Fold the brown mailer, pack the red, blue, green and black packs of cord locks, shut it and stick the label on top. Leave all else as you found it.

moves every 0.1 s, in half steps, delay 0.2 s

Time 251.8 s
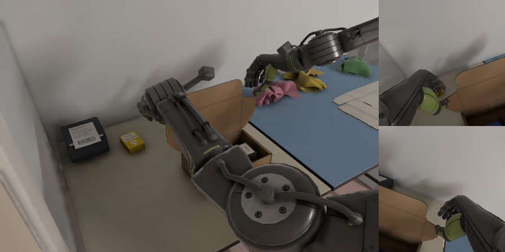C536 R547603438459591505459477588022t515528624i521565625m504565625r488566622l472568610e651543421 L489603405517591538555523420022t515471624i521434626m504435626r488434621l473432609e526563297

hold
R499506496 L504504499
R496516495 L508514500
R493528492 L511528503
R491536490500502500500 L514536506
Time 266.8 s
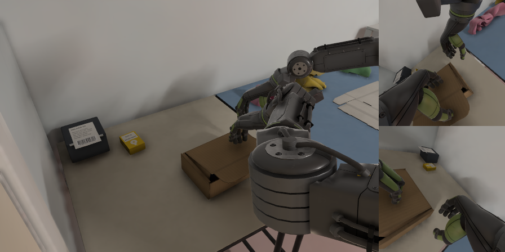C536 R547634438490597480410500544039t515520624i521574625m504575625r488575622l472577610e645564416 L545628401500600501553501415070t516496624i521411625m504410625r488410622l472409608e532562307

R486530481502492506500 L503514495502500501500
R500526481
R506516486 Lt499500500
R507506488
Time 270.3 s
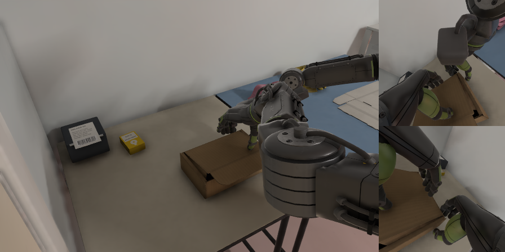C536 R541642432485597480407493536039t515519624i522571625m504575625r488575622l472577610e639572410 L537627412494599508554510416068t515494625i521411625m504411625r488410622l472409608e537562313

Ri499502500
hold
Ri500501500 L501500496497502497500
Ri500501500 L502500493494502494500t500501499
L503502491486502488500t500505499i500497500m500497500r500497500l500497499
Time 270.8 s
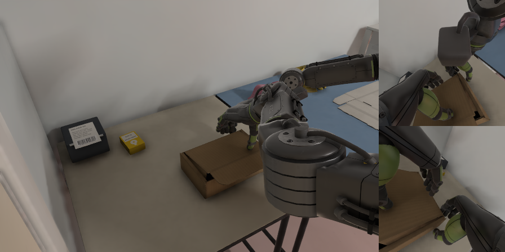C536 R541642432485597480407493536040t515519624i521574625m504575625r488575622l472577610e639572410 L537627412494599508554510416069t515495625i521411625m504411625r488410622l472409608e537562313

L504506486480504481500t500506499
L509506481476506478500t500509500i500494500m500494500r500494500l500495498
L513504473478506477500t500506500
L520498463488504481500t500509500i500491500m500490500r500491500l500493497e486494488
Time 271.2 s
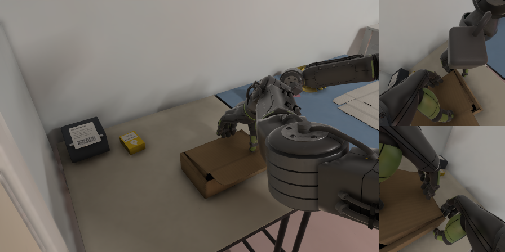C536 R541642432485597480407493536040t515519624i521575625m504575625r488575622l472577610e639572410 L538628410505600496552494415076t515499624i521408625m504408625r488408622l472406607e538561315

Re494496500 L523494447500500487500t500506500i500495500
L523494445510500493500t500507499i500493499m500491500r500493500l500493496
L519500454515500500500i500495499m500495500r500494500
L515506468517500507500r500496500
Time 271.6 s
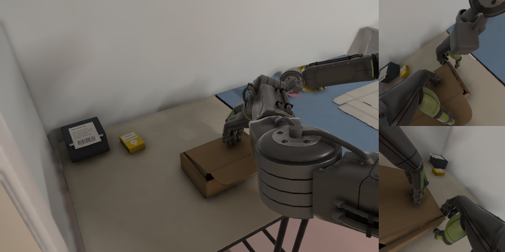C536 R541642432485597480407493536040t515519624i521575625m504575625r488575622l472577610e639572411 L542628401517598490549483414096t515509624i521399626m504396625r488398622l472400605e535560311

L511510480521500512500
L507512488521500512500m501501501
R501498498 L506510492517500509500
L505506494512500505500m501502500
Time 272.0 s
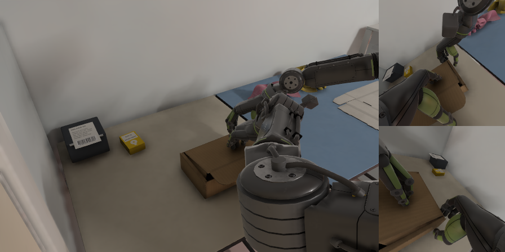C536 R541642432485597480407493536040t515519624i521575625m504575625r488575622l472577610e639571411 L545629396511599504549498413096t515512623i521396625m504391625r488393622l473397603e528563301

Lm500503500
hold
L499498498500500500500m500503500
Lm500504501
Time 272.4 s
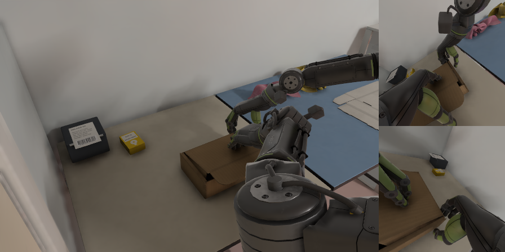C536 R541642432485597480407493536040t515519624i521575625m504575625r488575622l472577610e639571411 L545631396508599511549506413096t515512623i521396625m504391625r488393622l473397603e528566297

L501498498
L500500500
L498500501502500501500
L497502503507500504500m499503500
L495504506512500507500m499502500
L496504507516500510500
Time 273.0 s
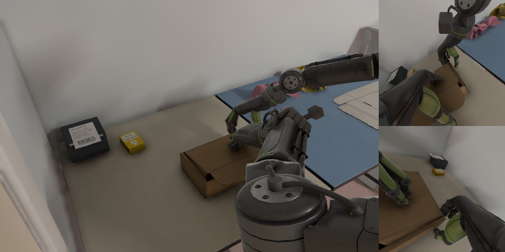C536 R541642432485597480407493536040t515519624i521575625m504575625r488575622l472577610e639571411 L545631396506599513549508413096t515512623i521396625m504395626r488393622l472397603e528567297

L496500507518500511500m500498500
L495498506517500509500
L497498503512500507500
L499498502507500504500t500497501
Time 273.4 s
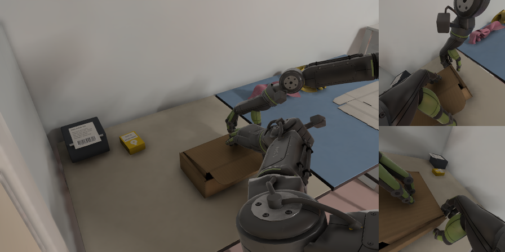C536 R541642432485597480407493536041t515519624i521575625m504575625r488575622l472577610e639571411 L544632399500597525548522415096t515514622i521396625m504395625r488393622l472397603e528571295

L498498501
Ri500498500 Lt500495502
hold
Ri501497500 Lt500494502
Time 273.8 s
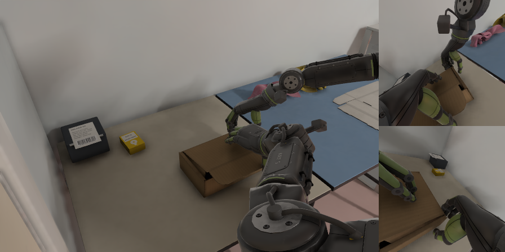C536 R541642432485597480407493536041t515519624i521576625m504575625r488575622l472577610e639571410 L543631400498596529547527416096t515515622i521396625m504394625r488393622l472397603e529573294

hold
Ri501496500 Lt500493502
L499500502502498501500t500493502
L497500505e502498508
Ri500495500 L494500508503500503500t500493502
Ri500495499 L491498513505500503500
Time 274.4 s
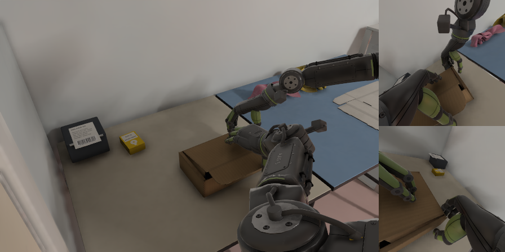C536 R541642432485597480407493536041t515519624i521576626m504575625r488575622l472577610e638571410 L543632400497595530547527416096t515514622i521396625m504394625r488393622l472397603e529574294

L491496517
Ri501493499 L488492521502498501500t501488504i499500500m500501500r500502500l499500500
Ri502491499 L486488521500498500500t502486504i499500500
Ri502489499 L488486521498500499500t502488504i500502501m500504500r500504500l500502501
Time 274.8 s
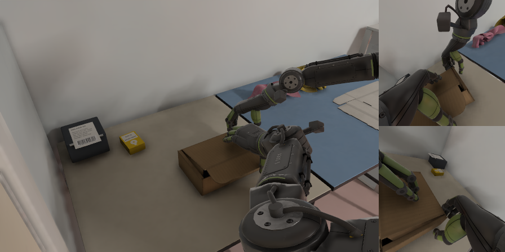C536 R541641433485597480407493536042t515519624i520579626m504575625r488575622l472577610e639571411 L542632402497595531547529417096t514517621i521396625m504394625r488393622l472396603e530574295

L490486522498500499500t502487504i501503501m500501500r500505500l500503501
Ri502487498 L489488520t502481505i500507502m500502500
L492492515t502477506i500508502m500503501
Ri501490498 L493492512t502479505i500507502r500501500
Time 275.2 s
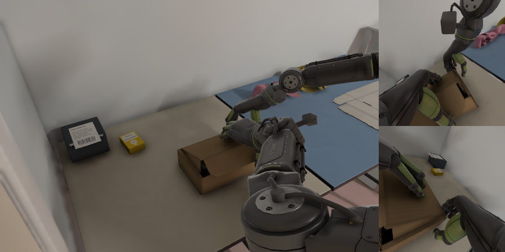C536 R541641433485597480407493537042t515519624i520578626m504575625r488575622l472577610e638571411 L539630406497595530547527416096t513516622i521398625m504397625r488398622l473401605e530572299

L495496510t502475503i500511502m500505501
Ri501494499 L496498507502500501500t502475501i499514502m500506500
L497498505t502478500i499514501m500507499r500501500l499497499
Ri501497500 L501502502i499518499m500507499r500505500l499500500
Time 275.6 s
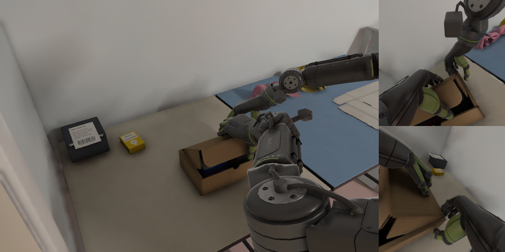C536 R541642433485597480407493536039t515519624i521571625m504575625r488575622l472577610e639571411 L537630409497595530548528417078t513496627i521405627m504400626r488400622l473404606e531571301

Ri500498500 Lt502489499i500517499m500505500r500506500l500502501
Ri499500500 Lt502495499i500511499m500503500r500506500l500504502
Ri500501500 Lt501500499i500505500r500505500l500504502
Ri500502501 Lt501506499i500502500m500499500
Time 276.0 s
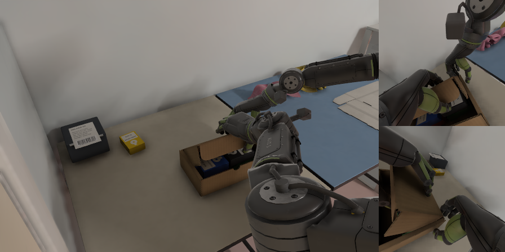C536 R541642432485597480407493536038t515519624i522569625m504575625r488575622l472577610e639571411 L537629410496595532547530417056t514482627i521412627m504409626r488404622l472404607e532571301

Ri500503501 L503504497t501509499i500500499m500497500
Ri499504501 Lt501505499i500502499m500499500r500504500l500503501
Ri499503500 Lt500502499m500501499r500503500
Lt500499500i500501500m500501500r500499500l500501500
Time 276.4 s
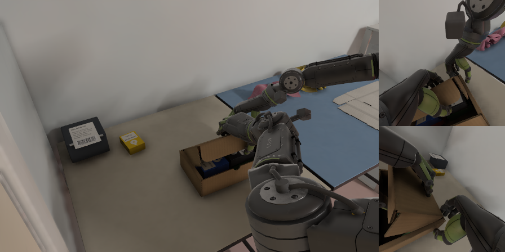C536 R541642432485597480407493536039t515519624i522571625m504575625r488575622l472577610e639571411 L537629410496595532547530417065t514489626i521411626m504408626r488409622l472408608e532571301

L501502498498502499500t500497501i500500501r500499500l500498499
L501502498495504497500t500499501i500498501m500497501r500497500l500496499
L500502500494506495500t500501501i500496501m500495500r500496500l500494498
L499504502493506496500t500502501r500496500
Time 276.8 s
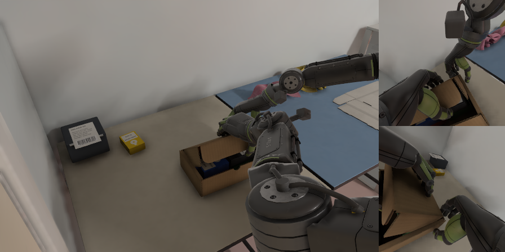C536 R541642432485597480407493536040t515519624i521574625m504575625r488575622l472577610e639571411 L537629410496595531547529417069t514493625i521410626m504408625r488408621l472410609e532571301

L499502502493506496500
L499502502490506495500m500499500e502472520
L499502502488504493500t500497500i500501500
L497504503488502493500t501505499i500497499m500501500r500503500l500502501
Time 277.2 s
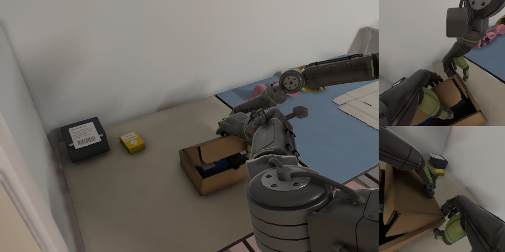C536 R541642432485597480407493536040t515519624i521574625m504575625r488575622l472577610e639571411 L537630410500596526544524413078t514498626i521405627m504403625r488404621l472404607e532568303

L498506501485502492500t501500500i499500500m500503500r500502500
L500508500485502492500m500502500r500501500
L501510498485500492500t500494501i500503501
L503512495488500493500
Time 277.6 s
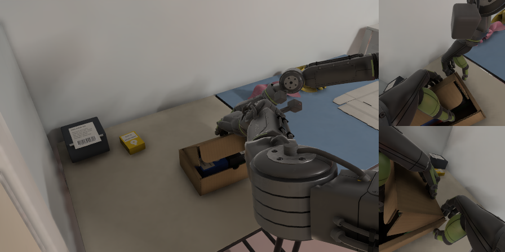C536 R541642432485597480407493536040t515519624i521574625m504575625r488575622l472577610e639571411 L536630411505598518543514411085t515503625i521402626m504402625r488404621l472405607e533563308

L504514493488500493500t499494501
L504516493488500493500m500503501
L505518490485500492500i500503500
L507520489
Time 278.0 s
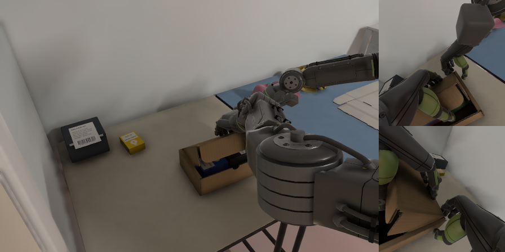C536 R541641432485597480407493536040t515519624i521574625m504575625r488575622l472577610e638572410 L536630412508599512543508410085t515502625i521402626m504401624r488403621l472406607e534561310

L505520490488498493500
Lm500505501
hold
Lt501496501
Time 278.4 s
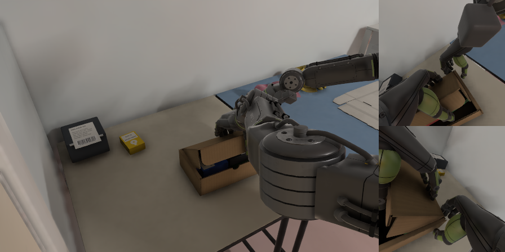C536 R541641432485597480407493536040t515519624i521574625m504575625r488575622l472577610e638572410 L536630411509599508543503410086t514502625i521402625m504400624r488403621l472406607e535561312

hold
hold
hold
L507514488497500497500
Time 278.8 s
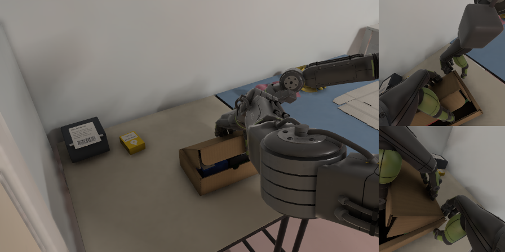C536 R541641432485597480407493536040t515519624i521574625m504575625r488575622l472577610e638572410 L536630411509599508543503410087t514503625i521402625m504400624r488403621l472406607e535561312

L508508485502500501500i500503501
L507496481510500505500
L509484476519500509500e474502462
L513474473527500513500e473512452
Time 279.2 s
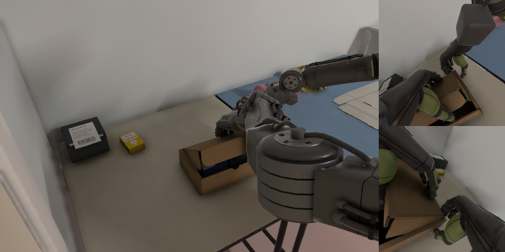C536 R541642432485597480407493536040t515519624i521574625m504575625r488575622l472577610e638572410 L536630411507599511543507410086t514502626i521401626m504400625r488402621l472406607e533561308

L516470470529500514500t500495500r500502501e476524449
L515472468529500514500i500502500m500502500e482540443
L515474466529500512500t500495500e489546443
L512474471522500510500t500494500i500503500m500503500l500501500e492532454
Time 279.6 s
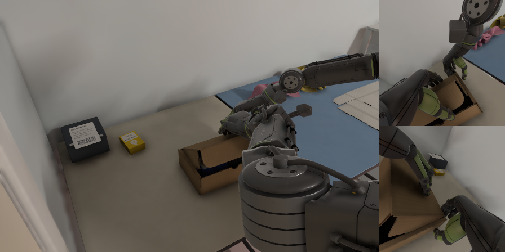C536 R541642432485597480407493536041t515519624i521575626m504575625r488575622l472577610e639571411 L538626406499596528541526413080t515500626i521405626m504405625r488405621l472406607e528564300

Ri501499500 L511476476514500506500t500493500i500504500m500503500l500502501e493516471
L508478485502500501500t500492500i500504500m500503500
L506480492493500496500t500491500i500505500m500504500l500502501
L503480497488500493500t501491500i500505500m500505500r500501500l500503501
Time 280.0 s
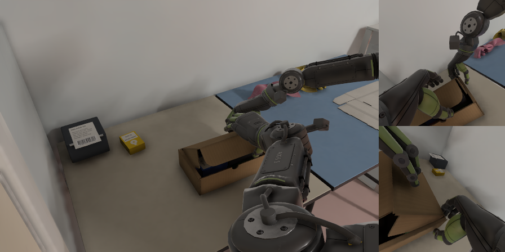C536 R541642432485597480407493536041t515519624i521575626m504575625r488575622l472577610e639571411 L541621401493590543539543418071t515494626i521408626m504408625r488406622l472407608e526571290

L502484499483502493500t501491499i500506500m500505500l500504501
L499484502480502489500t501490498i500506499m500505499l500504501
L499484504480500489500t501489497i500509499m500507499r500501500l500505500
L499488502483500491500t501485497i500512499m500510499l500508500
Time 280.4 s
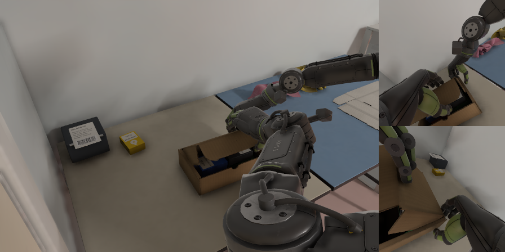C536 R541642432485597480407493536041t515519624i521575626m504575625r488575622l472577610e639571411 L541618400496593536540534415057t515485626i521414626m504413625r488407622l472411609e524564291

Ri500499499 L500492500488500493500t501482496i500514498m500512499r500502500l500507500
Lt500488498i500510499m500510499r500501500l500505500
L501498498498500499500t500494499i499506499m500507499
Ri500501501 Lt499504501i499501500m500504500
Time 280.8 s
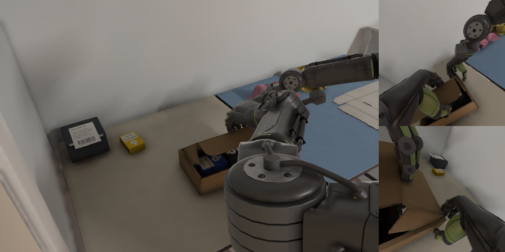C536 R541642432485597480407493536040t515519624i521574625m504575625r488575622l472577610e639571411 L541616401502597524542521412051t516483624i521418625m504416625r488408622l472420609e524557296

Lt499505501m500503500
Li500500501m500502500
L502494493496500499500t500498500i501500500m500500499
L503488491493500496500t501497499i500499500m500498500r500499500l500499500
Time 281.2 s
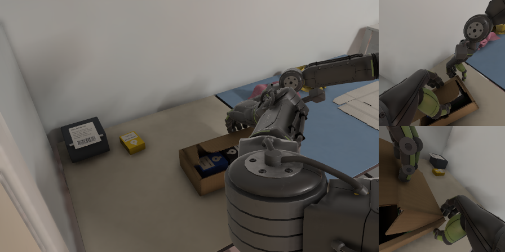C536 R541642432485597480407493536040t515519624i521575626m504575625r488575622l472577610e639571411 L541616401503597523542520411047t515482624i521421625m504419625r488408622l472422609e524556296

L503482491485500492500t501499499i500497499m500496500r500496500l500496500e500464515
L502480493478500488500t500503500i500495500m500495500r500494500
L499480498471500486500t500509501i500495500m500495500r500497500l501495500
L499482502466500485500t500511500i500498500m500498500r500502500l501496500
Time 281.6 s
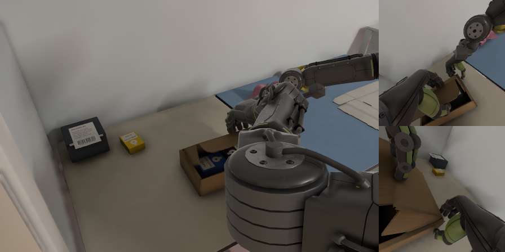C536 R541642432485597480407493536040t515519624i521575626m504575625r488575622l472577610e639572411 L541614399507599515542510410050t515482623i521418625m504416625r488406622l472419610e524550299

L498486507466500483500t500508500m500501500r500506499
L499490509466500483500t500503500r500508499l499497500
L495494512466500483500m500502500r500507500
L494496514468502483500t500499500
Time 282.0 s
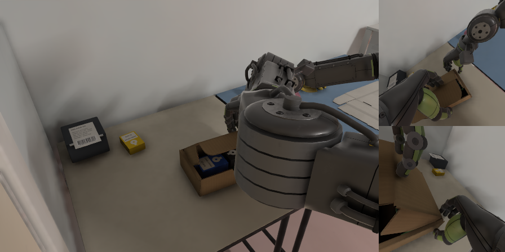C536 R541642432485597480407493536040t515519624i521575626m504575625r488575622l472577610e639572411 L541611399516598493543487410063t515492624i521415625m504413625r488407622l473415610e528546305

L493504517474502485500
L491510517481500491500
L490514516491500497500
L491516513501500502500
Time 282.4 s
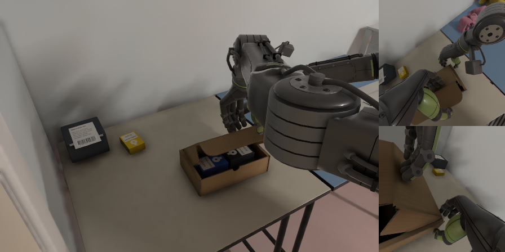C536 R541642432485597480407493536040t515519624i521575626m504575625r488575622l472577610e639572411 L540610402527592471539462416062t515492624i521415625m504415625r488414622l472412609e539547319

L494516502512498507500
L498512492522498512500
L500512485527498515500e437496438
L504514484532500515500e445496444
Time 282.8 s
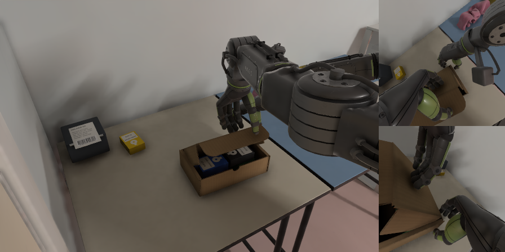C536 R541642432485597480407493536040t515519624i521575626m504575625r488575622l472577610e639572411 L539614406527591470539461417062t515492624i521415625m504415625r488414622l472412609e545550324

L507518488534500517500
L507522489534500517500
L504522493534500515500
L501528496531500513500
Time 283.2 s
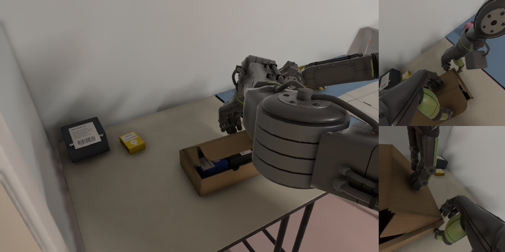C536 R541642432485597480407493536040t515519624i521575626m504575625r488575622l472577610e639571411 L539618404516598492542485411062t515492624i521415625m504415625r488414622l472412609e532549311

L499528502527500513500
L496526507519500509500t500498501
L495520510512500507500
L494514508507498504500t500497501
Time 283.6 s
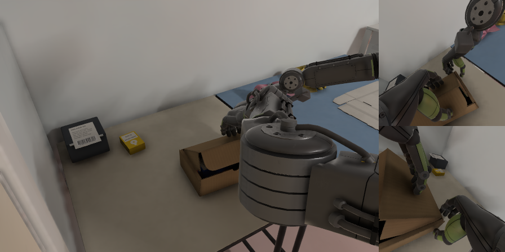C536 R541642432485597480407493536040t515519624i521575626m504575625r488575622l472577610e639571411 L539624405507599514542510410063t515493624i521415625m504415625r488414622l472412609e528554304

L497506505t500495500
Ri499499499 L498500501
hold
L499498498t500495500
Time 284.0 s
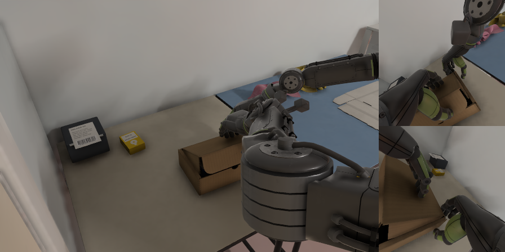C536 R541642432485597480407493536041t515519624i521576626m504575625r488575622l472577610e639571411 L538627407504598520542517411064t515494625i521415625m504415625r488414622l472412609e529559304

Ri500498500 Lt500495500
hold
Ri501497500 L498498501498500499500t500495500
L497496503495500497500
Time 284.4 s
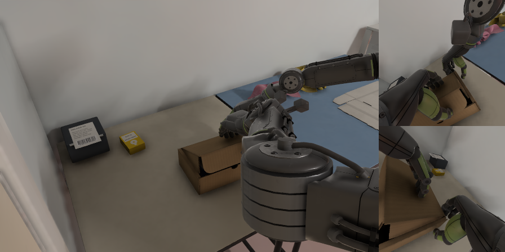C536 R541642432485597480407493536041t515519624i520576625m504575625r488575622l472577610e639571411 L538627407504598520542517411063t515493624i521415625m504415625r488414622l472412610e529559304

L496496507495500497500t500494500
Ri501496500 L496498507495500497500e510488520
L495502506498500501500e509492516
L499506502502500501500
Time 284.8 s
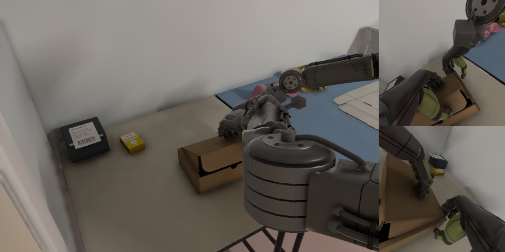C536 R541642432485597480407493536041t515519624i521576625m504575625r488575622l472577610e639571411 L537627408506598517542513410063t515493624i521415625m504415625r488414622l472412610e530558305

L501512496507500504500
L501516489510500505500t501494500
Ri500496499 L503516489512500505500
L503516489510498505500
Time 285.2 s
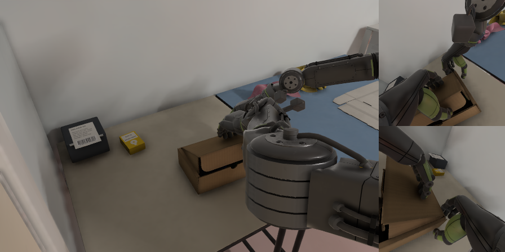C536 R541642432485597480407493536041t515519624i521576626m504575625r488575622l472577610e639571411 L537629409504598519542516411062t515492624i521415625m504414625r488414622l472412610e530558306

Ri500495499 L501512491
L501506496502500501500
Lt501494500m499503501
hold
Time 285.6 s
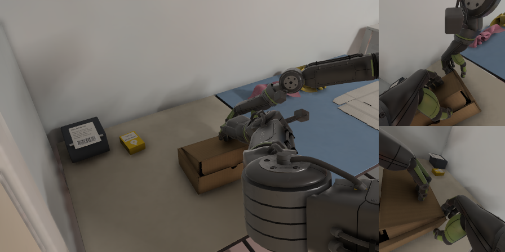C536 R541642432485597480407493536041t515519624i521575625m504575625r488575622l472577610e638571410 L538631408501597526541523412063t515492624i521415625m504413625r488414622l472412609e530563303

Lm500504501
L501504496495500497500
L500504494490500495500t501496500i500497500m500501500r500498500l500498499
Ri500495500 L502506493483500493500t501498500i500496500m500500501r500497500l501498499
L502508493480500489500t500498500i500498500m499501500r500498500l500498499
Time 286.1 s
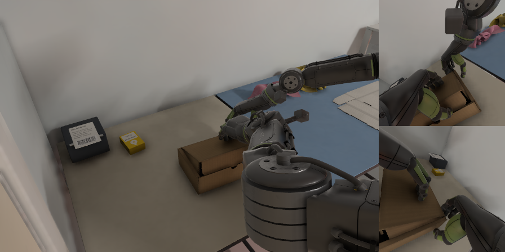C536 R541642432485597480407493536041t515519624i521575625m504575625r488575622l472577610e638571410 L538631407502597524541521411064t515492624i521414625m504412625r488413622l472412609e529562303

Ri500494500 L503510491478500490500t500501500i500497500m499498500r500497500l500496499e511470528
Ri501495499 L503512491480500489500t500502500e513474527
L503512491481500491500t500503500
L501514491483500491500t500504500m500499501
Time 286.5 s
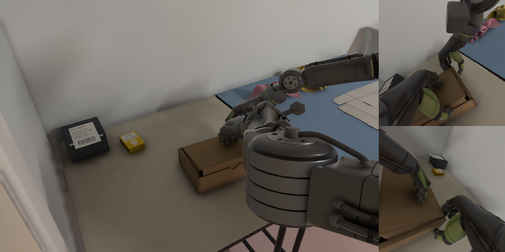C536 R541642432485597480407493536040t515519624i521574626m504575625r488575622l472577610e638571411 L538632406507599512542508409067t515493624i521411625m504411625r488410622l472408608e530558307

L502514493485500492500m500499501
Ri500499500 L502514493488500493500m500499501
hold
Ri499500500
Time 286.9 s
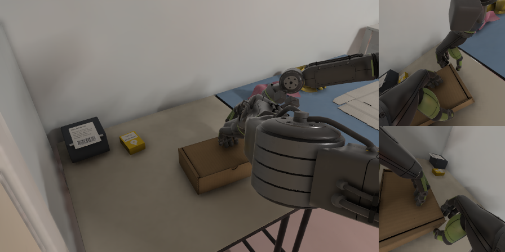C536 R541642432485597480407493536039t515519624i522572625m504575625r488575622l472577610e639571411 L538633406512599502542497409072t515496624i521410625m504409625r488409622l472407608e533556311

Lm500499502
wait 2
R502490499i501500500 L503508491
R503480503i500501500 L505498488t500499500i500501501m500501502r500501500l500502501
R504464507i500501500 L496484487496504499500i500501500m500502501
